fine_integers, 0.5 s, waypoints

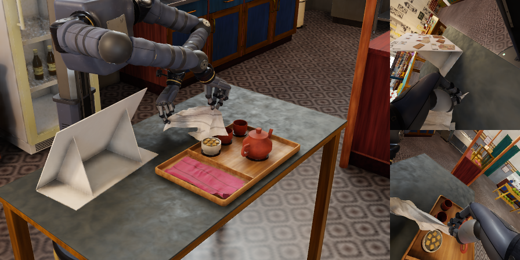R 517 -29 989, -1 0 -100, 38 93 0, 0, tips 17 41 123, 27 51 126, 6 53 123, -10 43 56, -22 42 51. L 290 51 852, 24 -7 -97, 28 96 0, 0, tips 17 -42 124, 25 -54 127, 9 -51 127, -10 -43 56, -22 -42 51. Base. Camera 1073 -1495 1710, -35 81 -46, 92 40 0
51739,-2873,98928,-6055,-30774,37,0,1689,4069,12339,2658,5102,12596,632,5252,12308,-1039,4274,5586,-2188,4159,5060,29024,5130,85197,4133,28605,-489,0,1680,-4203,12416,2510,-5391,12674,867,-5090,12720,-1003,-4319,5584,-2184,-4208,5097,0,0,0

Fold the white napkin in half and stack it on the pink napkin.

51000,-2491,98959,-6092,-30818,14,0,1674,5461,11794,2041,3878,12155,587,4906,12150,-1054,4239,5604,-2138,4141,5085,28612,5166,85328,4457,28696,-577,0,1704,-6030,11610,2017,-3795,12080,477,-3809,11984,-1008,-4289,5579,-2139,-4177,5109,-1,0,-1
